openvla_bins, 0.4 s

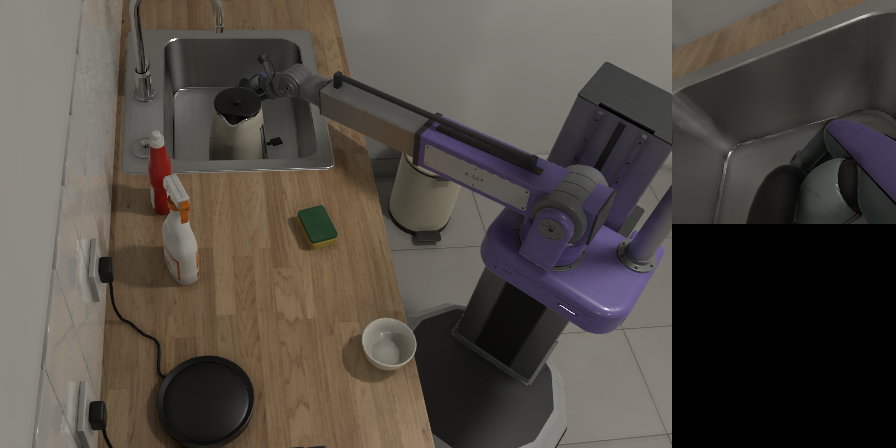R -272 -351 2013, -88 37 30, 8 -50 86, 0, tips 14 42 120, 19 49 119, 5 51 121, -13 73 120, -31 77 107. Camera 2245, 11 -62 -78

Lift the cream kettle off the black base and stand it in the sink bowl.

127 133 134 131 127 129 0 128 128 128 128 128 128 128 128 128 128 128 128 129 128 128
